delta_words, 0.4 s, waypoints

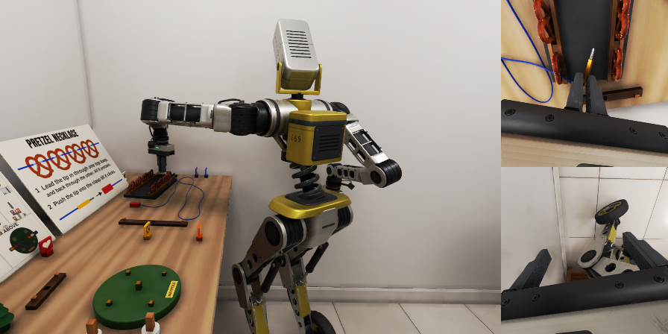R 398 547 1194, 1 100 1, 27 0 -96, 110. L -393 370 1213, 0 100 0, -92 0 38, 7. Base. Camera 1208, 1 27 96, 100 -4 0

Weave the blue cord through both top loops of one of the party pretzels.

R right 0 L left 11 near 6 ccw 43 close 7 B500500500
